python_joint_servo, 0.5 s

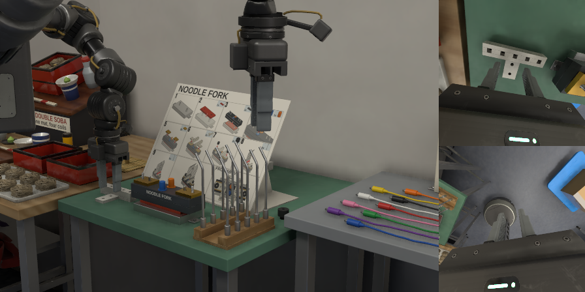R joints 138 53 -130 117 -78 24 -23, 440 -401 351, -1 0 -100, -17 -99 0, 28. L joints 81 56 -122 125 -59 -26 3, 339 356 39, 0 0 -100, 49 -87 0, 46. Torso joints 827. Base. Camera 67 -1278 549, 32 92 -24, 94 -33 0
right.servo_j([2.401, 0.926, -2.267, 2.045, -1.369, 0.420, -0.407])
right.gripper.move(0.028)
left.servo_j([1.414, 0.972, -2.128, 2.174, -1.024, -0.450, 0.046])
left.gripper.move(0.046)
torso.move(0.827)
base.move(0.000, 0.000, 0.000)

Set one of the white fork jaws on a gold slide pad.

left.servo_j([1.347, 0.954, -2.126, 2.110, -0.967, -0.475, -0.012])
left.gripper.move(0.021)
